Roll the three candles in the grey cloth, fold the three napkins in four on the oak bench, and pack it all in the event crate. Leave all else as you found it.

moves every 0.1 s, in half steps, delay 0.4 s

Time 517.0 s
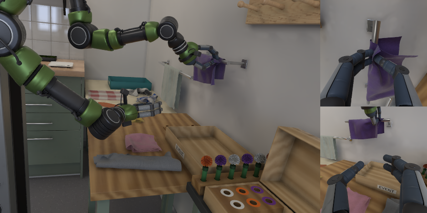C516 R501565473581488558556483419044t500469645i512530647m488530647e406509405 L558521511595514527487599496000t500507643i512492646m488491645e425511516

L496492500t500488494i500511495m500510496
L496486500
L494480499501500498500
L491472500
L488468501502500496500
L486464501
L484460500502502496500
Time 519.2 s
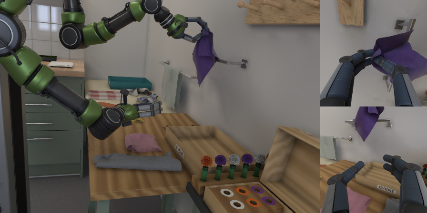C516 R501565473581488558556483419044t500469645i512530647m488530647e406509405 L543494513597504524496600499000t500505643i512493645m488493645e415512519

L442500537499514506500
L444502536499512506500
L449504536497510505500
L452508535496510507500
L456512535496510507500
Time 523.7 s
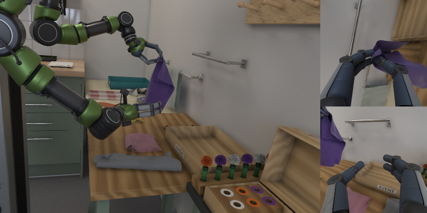C516 R501565473581488558556483419044t500469645i512530647m488530647e406509405 L504529545592536488462589476000t500505643i512493645m488493645e389511510

hold
hold
hold
hold
hold
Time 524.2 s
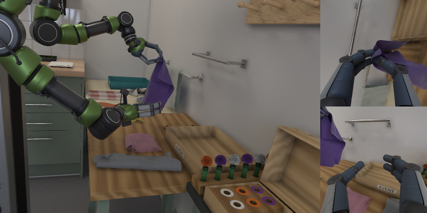C516 R501565473581488558556483419044t500469645i512530647m488530647e406509405 L504529545592536488462589476000t500505643i512493645m488493645e389511510

hold
R495498509t500499500i500501500m500501500 L498500499500498500500
R492496519t500497500i500503500m500503500 L498500499500496500500
R486492534503498499500 L499500497500492500500
R482488547t500496500i500504500m500504500 L499498497500490500500
R479486559504498497500 L500500496500486500500
R479486568504498497500t500496500i500504500m500504500 L501500498500486500500
R479486573504496497500 L501500498500484500500
R481484574t500496500i500504500m500504500 L502500496498484499500
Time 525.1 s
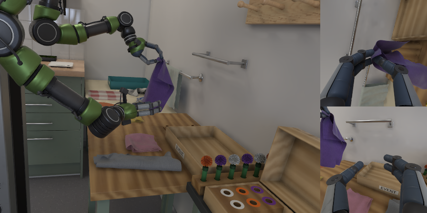C516 R500564476580488558556483419048t500467645i512532647m488532647e407509403 L504529545593536490462589475000t500505643i512493645m488493645e388510509

R481484574504496497500 L502500496500484500500
R483484575505494498500t500496500i500504500m500504500 L502500496500484500500
R484486576505494498500 L502502496500482500500
R488486577505494498500t500496500i500504500m500504500 L502502496500482500500
R491486577505494498500 L502502496500484500500
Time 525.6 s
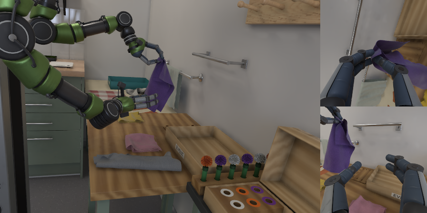C516 R496561490579485559557484420057t500462645i512536647m488536647e414510398 L504529545593536500465589471000t500505643i512493645m488493645e384510509

R493486573506494497500t500497500i500503500m500503500 L502500496501486498500
R495488565505496498500 L501500498501490498500
R498488558505496498500t500498500i500502500m500503500 L499500497500494500500
R502488551505496498500i500502500m500502500
R505488546i500502500m500502500
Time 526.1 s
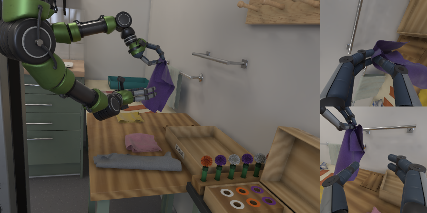C516 R493558507577482561560487421067t500457645i512541647m488541647e423512403 L505529544592537512469589466000t500505643i512493645m488493645e381509510

R509490543504498497500t500499500
R510490540503498499500
R513490534503498499500
R514492525503498499500
R511496517
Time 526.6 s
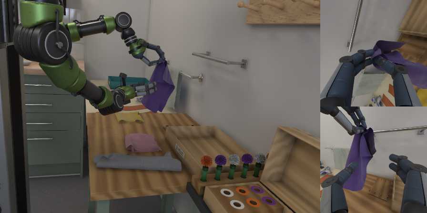C516 R493555520575478563562489422072t500455645i512544647m488544647e429513412 L505530544592536517471589465000t500505643i512493645m488493645e380509511

R509496509
R504496505
hold
hold
R498500499
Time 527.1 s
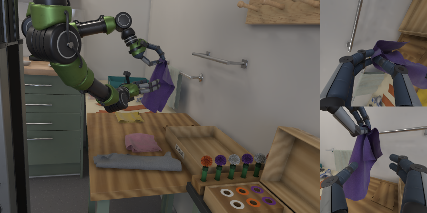C516 R496554527574476563563490423073t500454645i512544647m488544647e433513418 L505530544592536516471589465000t500505643i512493645m488493645e380509511

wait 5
R499498497
hold
hold
hold
R500498500
R504498502
R508496506
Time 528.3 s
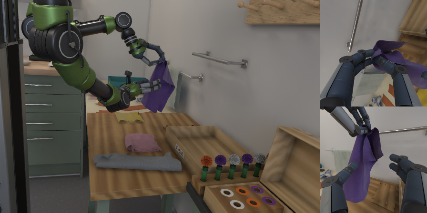C516 R497554528574476563563490423073t500454645i512544647m488544647e434513419 L505530544592536516471589465000t500505643i512493645m488493645e380509511

R512494511
R517494516
R519494519
R519494519
R517494518
R516494520
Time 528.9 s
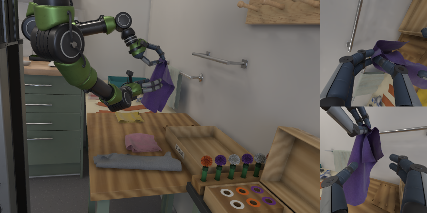C516 R498553529574476563563490423073t500454645i512544647m488544647e434513420 L505529544592536516471589465000t500505643i512493645m488493645e380509511

R516496520
R519494519
R520494518
R519494515
R518494512
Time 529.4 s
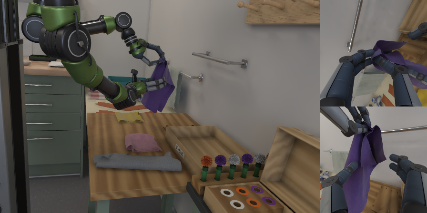C516 R503552534574476563563490423073t500454645i512544647m488544647e437512425 L505530544592536516471589465000t500505643i512493645m488493645e380509511

R514496508
R511496506
hold
hold
hold
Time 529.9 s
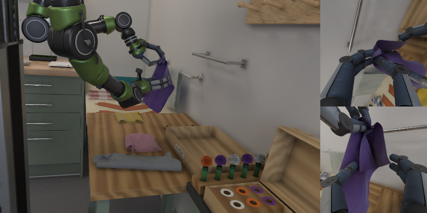C516 R507551538574476563563490423073t500454645i512544647m488544647e441511430 L505530544592536516471589465000t500505643i512493645m488493645e380509511

hold
hold
hold
hold
hold
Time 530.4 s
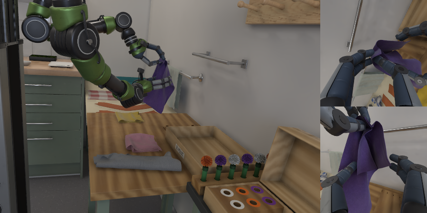C516 R509551538574476563563490423073t500454645i512544647m488544647e442510431 L505530544592536516471589465000t500505643i512493645m488493645e380509511

hold
hold
hold
hold
hold
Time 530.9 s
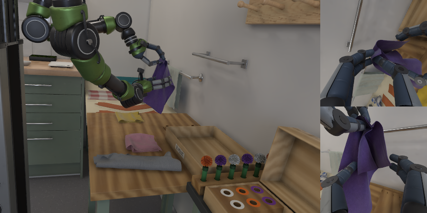C516 R509551538574476563563490423073t500454645i512544647m488544647e442510431 L505530544592536516471589465000t500505643i512493645m488493645e380509511

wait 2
Rt500501500i500499500m500499500
Rt500503500i500498500m500498500
R498498499t500509500i500494500m500494500
Rt500504500i500497500m500497500
Rt500510499i500492499m500492499
R497498501t500502500i500498500m500498500
hold
R496498500i500499500m500499500
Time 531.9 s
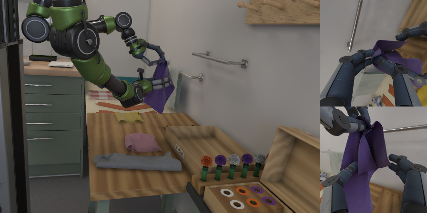C516 R509551538574476563563490423065t500460645i512541647m488541647e442510431 L505530544592536516471589465000t500505643i512493645m488493645e380509511

R496500500t500501500i500499500m500499500
Rt500502500
R496498500t500508499i500494500m500494500
Rt500502500i500498500m500498500
Rt500508499i500493499m500492499
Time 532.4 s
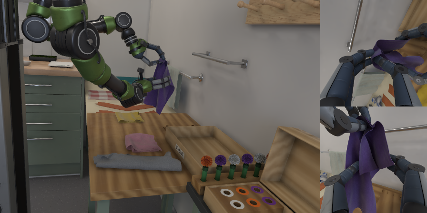C516 R508551539574476563563490423058t500463645i512538646m488538647e442510432 L505530544592536516471589465000t500505643i512493645m488493645e380509511

Rt500498501i500499500m500499500
Rt500499500
R498500499t500504500i500496500m500497500
R497500501t500511498i500492499m500492499
Rt500517496i500488498m500487498
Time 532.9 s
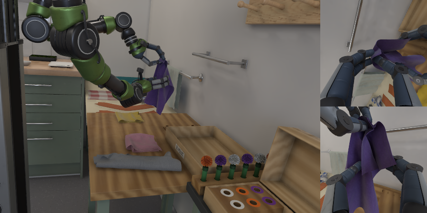C516 R508551539574476563563490423046t500469645i512532646m488532646e442510432 L505530544592536516471589465000t500505643i512493645m488493645e380509511

Rt500516495i500488497m500487497
Rt500508498i500492499m500492499
Rt500502501i500496500m500497500
R496498500t500496502i500501501m500502501
Rt500491503i500505502m500505502
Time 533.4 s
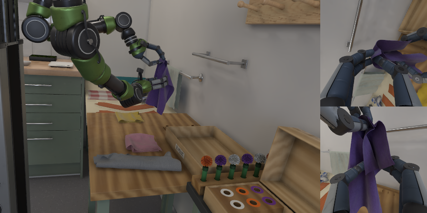C516 R508551539574476563563490423026t500481643i512524645m488523645e442510432 L505530544592536516471589465000t500505643i512493645m488493645e380509511

Rt500488503i500507502m500507502
R498498499
Ri500504501
Rt500500501i500499500m500499500
Rt500506499i500496499m500496499
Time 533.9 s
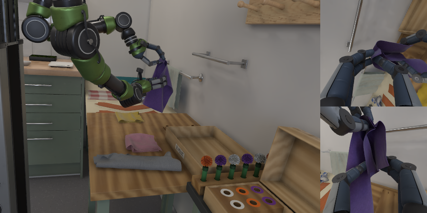C516 R508551539574476563563490423024t500480644i512521646m488521646e442510432 L505530544592536516471589465000t500505643i512493645m488493645e380509511

R498498499t500511497i500491498m500491498
Rt500514495i500489497m500489497
Rt500512496i500490498m500490498
R496498500
Rt500504500i500496500m500496500
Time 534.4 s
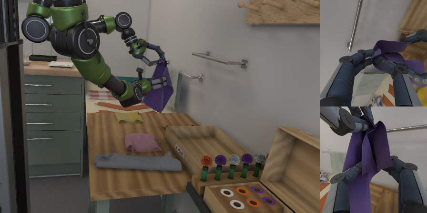C516 R508551540574476563563490423029t500477645i512523646m488523646e442510432 L505530544592536516471589465000t500505643i512493645m488493645e380509511

R496498500t500501501
Rt500498502i500500501m500500501
Rt500497502i500501501m500501501
Rt500496502i500503501m500503501
Rt500494503i500505502m500505502
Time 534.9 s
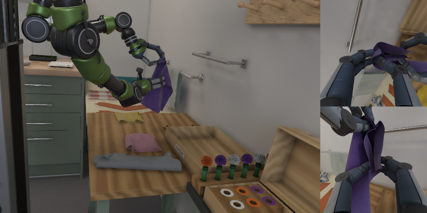C516 R507551540574476563563490423004t500491641i512512644m488511644e442510432 L505530544592536516471589465000t500505643i512493645m488493645e380509511

Rt500493503i500506502m500506502
hold
hold
Rt500499500
hold
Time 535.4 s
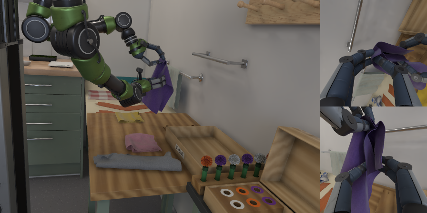C516 R507551540574476563563490423013t500485644i512515646m488515646e442510432 L505530544592536516471589465000t500505643i512493645m488493645e380509511

hold
hold
hold
hold
hold
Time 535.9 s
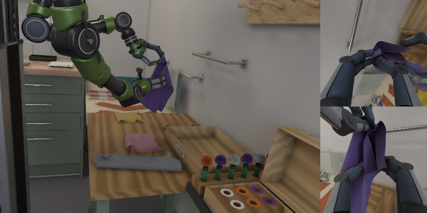C516 R507551540574476563563490423020t500481646i512518647m488518647e442510432 L505530544592536516471589465000t500505643i512493645m488493645e380509511

hold
hold
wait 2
Rt500501500i500499500m500499500
hold
R496498498t500503500i500497500m500497500
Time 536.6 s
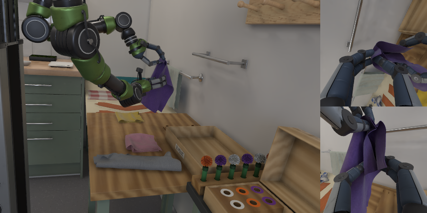C516 R507551540574476563563490423020t500481646i512518647m488518647e442510432 L505530544592536516471589465000t500505643i512493645m488493645e380509511

Rt500505498i500496499m500496499
Rt500512495i500491497m500491497
R496498498t500515493i500488495m500488495
Rt500512495
Ri500493498m500494498
Rt500507498m500494498
R497498496t500507497i500493498m500493498
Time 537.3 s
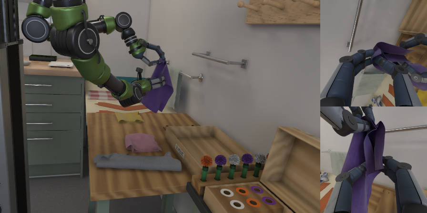C516 R507551540574476563563490423004t500490643i512511645m488511645e442510432 L505530544592536516471589465000t500505643i512493645m488493645e380509511

Rt500507497m500494498
Rt500508497i500493497m500493498
R496498498
Ri500492497
Rt500508496m500493497
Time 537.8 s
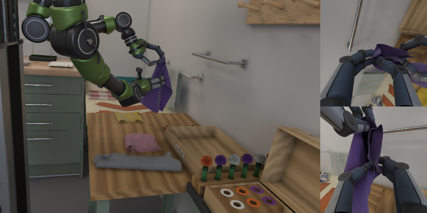C516 R507551540574476563563490423000t500495641i512507644m488507644e441510432 L505530544592536516471589465000t500505643i512493645m488493645e380509511

Rt500509496i500491497m500492497
hold
hold
hold
Ri500491496
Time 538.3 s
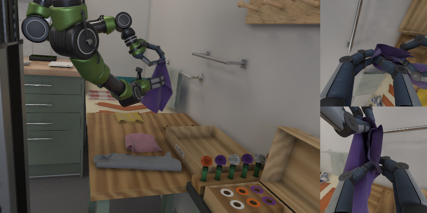C516 R507551540574476563563490423000t500495642i512507645m488507644e441510432 L505530544592536516471589465000t500505643i512493645m488493645e380509511

hold
hold
hold
hold
R497498496496498498500
R497496494492498498500 L496500500500504500500
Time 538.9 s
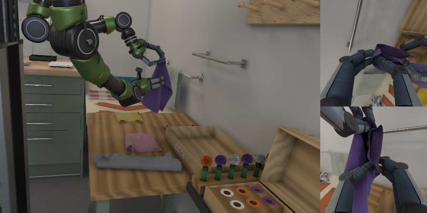C516 R507551540574476563563490423000t500495642i512507645m488506645e441510432 L505530544592536516471589465000t500505643i512493645m488493645e380509511

R497496489487496495500 L495500502500506500500
R497494485481496492500 L493500505501510498500
R498494483477494492500 L493502505501512498500
R497494480473492490500 L493504505500516500500
R497492480471492491500 L493504505500516500500
R499490481470492488500 L492502507500516500500
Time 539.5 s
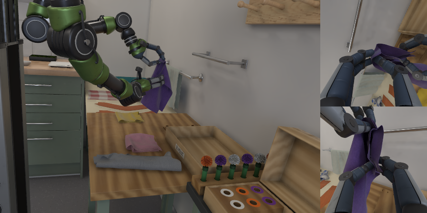C516 R506551539573478565564486424000t500495642i512507645m488506645e440511429 L505530545592536515470589465000t500505643i512493645m488493645e380509511

R498490483470494488500 L492504507501516498500
R498492483470494488500 L492504507501516498500
R498490483469492490500 L493506505500516500500
R498490483469492490500 L493504505500516500500
R498490483469492490500 L491506504500516500500
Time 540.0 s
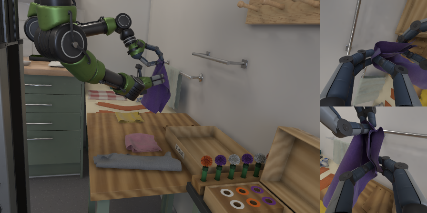C516 R506549536568487573566467432000t500495642i512507645m488506645e435512420 L504531546593536505467589469000t500505643i512493645m488493645e383509509

R496490482469494490500 L493506505501516498500
R497490485470494488500 L491508504500516500500
R497488485470494488500m500492497 L493508505500516500500
R497488485469492490500 L491508504500516500500
R497486485469492490500 L494508503501516498500
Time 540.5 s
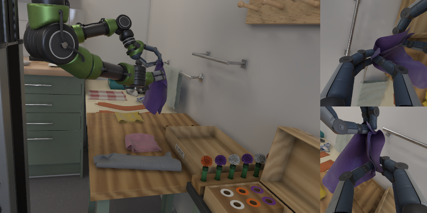C516 R506548533563499578566448446000t500495642i512507645m488506645e432513415 L502532547593536493464589473000t500505643i512493645m488493645e386510508

R499486486469492490500 L494508503501516498500
R496486486470492488500t500510495 L494508503500516500500
R496486486470494488500m500492496 L492510502500516500500
R495486488469494490500 L493510501502516501500
R497486489469494490500i500490496 L493510501502516501500
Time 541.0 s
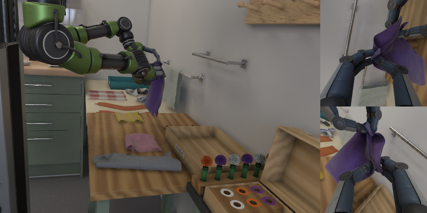C516 R505546530559512580564432464000t500495642i512507645m488506645e430513413 L501534548592535482461590478000t500505643i512493645m488493645e390511508

R497484489469492490500 L494510499500516500500
R496484491469492490500 L494510499501516498500
R494484490469492490500 L494512499501516498500
R496486491473494490500 L494510499500516500500
R496486491475494491500 L494510499500514500500
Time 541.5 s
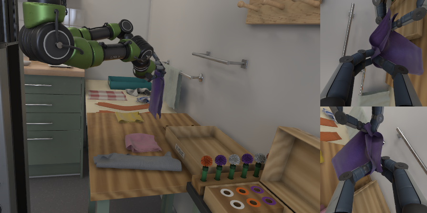C516 R505543527556527579560421484000t500495642i512507645m488506645e430513413 L500536548589535471459590483000t500505643i512493645m488493645e394512510

R497488494481496492500 L496506500500510500500
R496490495485496494500 L496506500500506500500
L496502498500504500500
hold
hold
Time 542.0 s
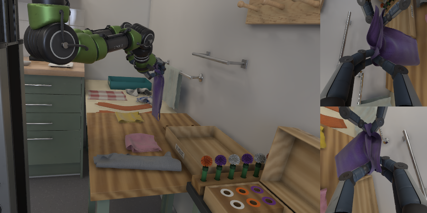C516 R504541525554539574554416505000t500495642i512507645m488506645e432513416 L499539548585535460458590488000t500505643i512494645m488493645e397512513

hold
hold
hold
hold
hold
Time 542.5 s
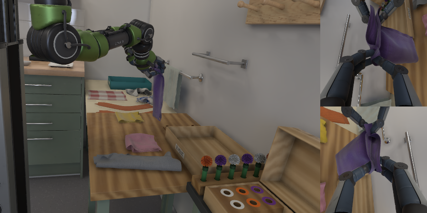C516 R504540525554543573552415512000t500495642i512507646m488506645e433513417 L499540548584534457457590489000t500505643i512494645m488493645e398512513

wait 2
R502504501499500502500 L501504503502500501500
R504510505 L505512507501500503500
R510520510500500504500 L509522514502500505500
R510530515499500506500 L511530517501500507500
R509542514498500508500 L508538518500500509500
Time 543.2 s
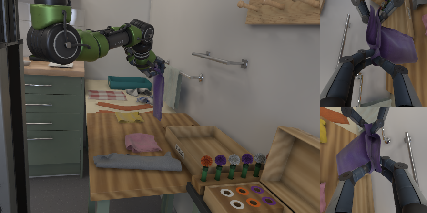C516 R504540525554543573552415512000t500495642i512507645m488506645e433513417 L499540548584535457457590489000t500505643i512494645m488493645e398512513

R503548511497500510500 L504548514499500511500
R497552505499500511500 L498552508499500511500
R493554501498500512500 L492554502499500511500
R482550495498500512500 L480548499499500511500
R471544491496500512500 L471542496498500512500
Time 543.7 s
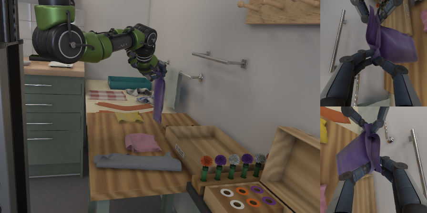C516 R506545528552545572555417512000t500495642i512507646m488506645e435513420 L501545551582538457454588490000t500505643i512494645m488493645e401513516

R458536489496500512500 L460536490497500514500
R450532487498500512500 L452532488497500514500
R449530486497500514500 L450528487496500516500
R449528484497500514500 L449526489496500516500
R451528485496500516500 L452528488497500519500
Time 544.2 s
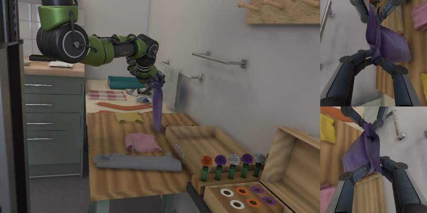C516 R504556529548551571562423514000t500495642i512507646m488506645e436512422 L499557552578544456447584489000t500505643i512494645m488493645e403513518

R453532486495500518500 L451532490497500519500
R453534486497500519500 L456534490497500519500
R455536487496500520500 L456534492496500520500
R457536488496498520500 L457536491496500520500
R457536488496498520500 L457536491496500520500
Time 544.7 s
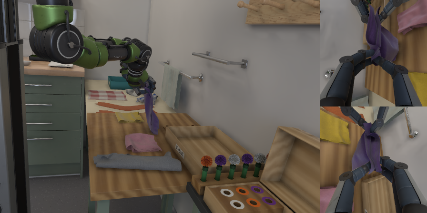C516 R494563526543557570569430515000t500495642i512507646m488506645e434513419 L488564550573552455437577486000t500505643i512494645m488493645e400512515

R457536488497498519500 L457538491496500520500
R457538488495500518500 L457536491496500520500
R457538488495500518500 L457538491496500520500
R459540487494500520500 L458538489496500520500
R459540487496500520500 L458540489495500522500
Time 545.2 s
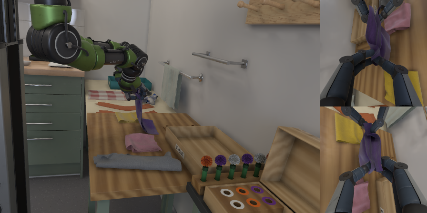C516 R484572524534565568579441518000t500495642i512507646m488506645e433513417 L479572548564560453426566484000t500505643i512494645m488493645e399512513

R459540487496500520500 L460538490497500523500
R458538489497500519500 L459538492498500521500
R458540489497500519500 L461538493496500520500
R460540490497500519500 L459540492496500520500
R461538488495498518500 L459540492496500520500
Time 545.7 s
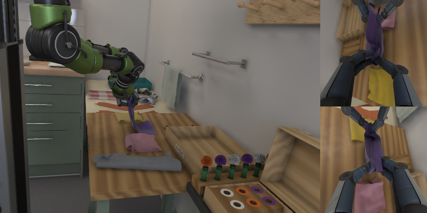C516 R475581522524572565586454519000t500495642i512508646m488506645e433513417 L469581546554568450417553482000t500505643i512494645m488493645e399512513

R459538487495498518500 L459538492497500519500
R457538488495498518500 L459538492497500519500
R457540488498500517500 L457538491498500517500
R457538488498500517500 L457536491498500517500
R461534488497500514500 L460534490498500512500
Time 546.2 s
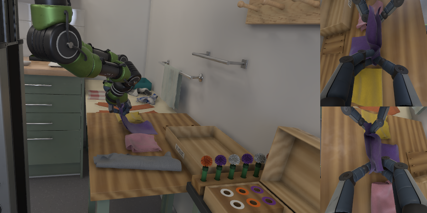C516 R466590520514576563592467520000t500495642i512508646m488506645e433513418 L461590544543574448410539480000t500505643i512494645m488493645e400512514

R465528488497500510500 L464528492499500511500
R471522491498500508500 L472522494498500508500
R477516492 L478516495
R487508495
hold
